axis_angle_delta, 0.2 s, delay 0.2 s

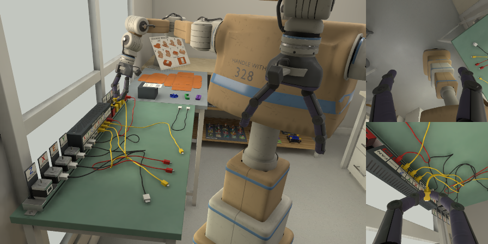R 196 -580 192, 36 -2 -93, 7 100 1, 7, tips 0 -11 145, 0 12 146. L 377 161 363, 0 0 -100, 0 -100 0, 126, tips 0 75 146, 0 -74 147. Base. Camera 850 303 583, -71 -57 -42, -64 77 5

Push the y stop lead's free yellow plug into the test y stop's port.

right position: -8.0 -6.0 -2.4; rotation: 0.02 0.17 -0.99 18.1; gripper: 0.0; thumb: 0.0 1.5 -0.6; index: 0.0 -2.7 -1.4
left position: 0.0 0.0 0.0
base: 0.0 0.0 0.0
